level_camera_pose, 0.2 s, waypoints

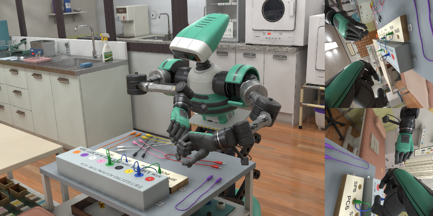R 11 527 1306, -50 84 -18, 27 -5 -96, 8, tips 17 30 106, 18 64 108, 7 43 74, -10 40 66, -21 39 59. L 24 499 1088, -83 42 -37, 40 0 -91, 12, tips 17 -28 107, 17 -66 108, 6 -43 74, -10 -40 66, -22 -40 59. Base. Camera 676, -1 28 96, 100 5 0
R503632577450584482527495404008t500500500i500500500m500500500r500500500l500500500 L506625522417542463540500409012t500500500i500500500m500500500r500500500l500500500 B500500500

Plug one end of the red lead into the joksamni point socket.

R514633584465593492513496401009l501500500 L506625522418543463541500409012t500501500m500500499r500500499
